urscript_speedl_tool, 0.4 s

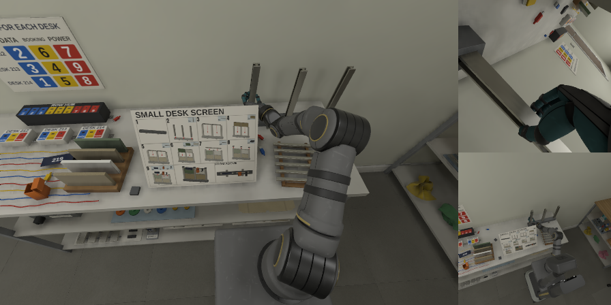R 98 523 682, 9 1 100, -100 0 9, 19, tips 14 22 105, 18 52 105, 3 54 105. Base. Camera 694, 0 81 59, 100 0 0

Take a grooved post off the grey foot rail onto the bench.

speedl(in_tool([-0.032, -0.106, -0.083, 0.40, 0.34, 0.31]), a=5)
rq_move(255)
set_thumb([0.000, 0.000, 0.000])
set_index([0.000, 0.000, 0.000])
set_middle([0.000, 0.000, 0.000])
set_base([0.000, 0.000, 0.000])
